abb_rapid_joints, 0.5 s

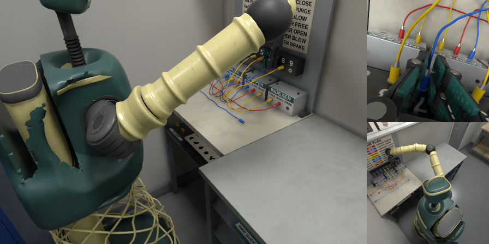R joints 125 20 55 82 -53 -76 46, 836 -40 1076, 1 1 -100, -2 100 1, 12. Torso joints 578. Base. Camera -25 -911 1585, 35 75 -56, 88 -47 -9
MoveAbsJ [125.1,19.5,54.9,81.5,-53.3,-76.3,46.3], vmax, fine, tool0;
g_MoveTo 11.8;
Set_torso [577.9];
Set_base [0.0,0.0,0.0];

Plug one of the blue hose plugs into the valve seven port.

MoveAbsJ [125.1,19.5,54.9,81.4,-53.3,-76.3,46.2], vmax, fine, tool0;
g_MoveTo 24.0;
Set_base [-0.1,0.0,0.0];
